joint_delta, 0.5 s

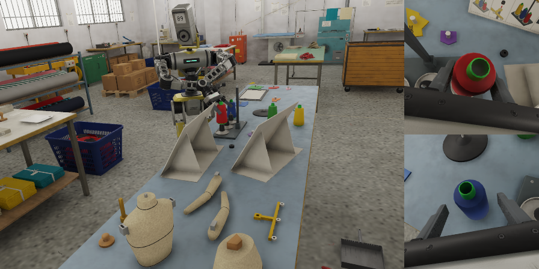R joints 73 1 -104 98 60 -35 15, 290 219 105, -3 71 -71, 100 5 0, 88. L joints 93 3 -116 66 -120 83 -65, 605 97 161, 51 49 -71, 69 -73 0, 59. Torso joints 454. Base. Camera 2317 -312 712, -92 15 -37, 18 98 -6

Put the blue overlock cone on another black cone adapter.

R462443485415491521481500 L433473471440467455521490 B500500500
